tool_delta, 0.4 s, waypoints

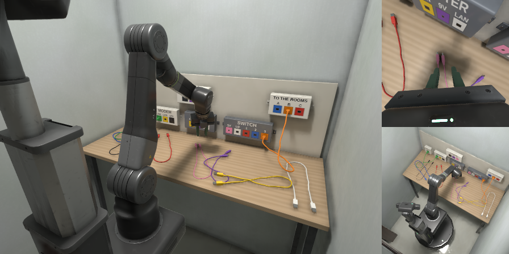R 46 458 989, -1 94 35, 99 -3 11, 30. Base. Camera 555, -1 39 92, 100 2 0

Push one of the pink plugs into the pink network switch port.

R503495534505509498500 B500500500
